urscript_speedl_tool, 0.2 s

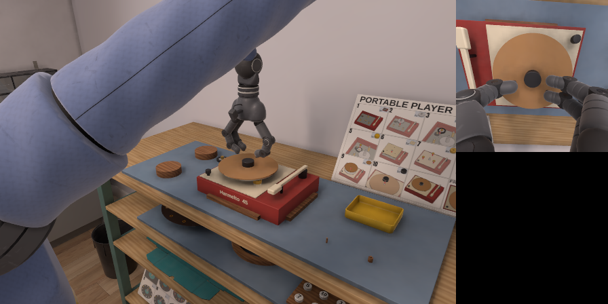R 51 375 883, 0 100 0, -75 0 66, 47, tips 0 -37 160, 15 33 160, -15 33 160. Base. Camera 506, -1 39 92, 100 3 0

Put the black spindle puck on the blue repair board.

speedl(in_tool([-0.001, 0.000, 0.009, 0.00, 0.00, 0.00]), a=5)
rq_move(189)
set_thumb([0.000, 0.012, -0.002])
set_index([0.000, -0.013, -0.007])
set_middle([0.000, -0.013, -0.007])
set_base([0.000, 0.000, 0.00])
